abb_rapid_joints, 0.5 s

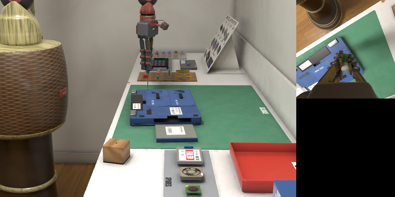R joints -22 13 38 97 0 31 -142, 500 188 139, 0 0 -100, 27 96 0, 13. Torso joints 299. Base. Camera 939 -1521 511, -24 93 -28, 97 25 -1
MoveAbsJ [-21.7,13.4,38.3,97.4,-0.1,30.9,-142.4], vmax, fine, tool0;
g_MoveTo 12.9;
Set_torso [299.1];
Set_base [0.0,0.0,0.0];

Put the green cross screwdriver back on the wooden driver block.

MoveAbsJ [-10.2,9.5,37.9,100.5,0.2,32.2,-118.8], vmax, fine, tool0;
g_MoveTo 0.0;
